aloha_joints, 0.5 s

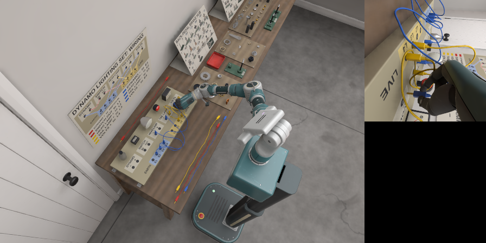R joints 35 57 -64 64 -13 39 5, 600 -311 40, 81 11 -57, -5 99 13, 1, tips 13 35 124, 17 56 125, 7 45 63, -11 42 56, -22 42 51. Torso joints 875. Base. Camera 161 444 1482, 21 -41 -89, -87 -49 2
[0.611, 0.991, -1.120, 1.118, -0.233, 0.675, 0.091, 0.01, 0.013, 0.035, 0.124, 0.017, 0.056, 0.125, 0.007, 0.045, 0.063, -0.011, 0.042, 0.056, -0.022, 0.042, 0.051, 0.875, 0.000, 0.000, 0.000]

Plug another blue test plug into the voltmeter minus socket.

[0.611, 0.989, -1.111, 1.055, -0.230, 0.735, 0.080, 0.00, 0.017, 0.049, 0.119, 0.019, 0.042, 0.119, 0.007, 0.044, 0.063, -0.010, 0.042, 0.056, -0.022, 0.042, 0.051, 0.875, 0.000, 0.000, 0.000]
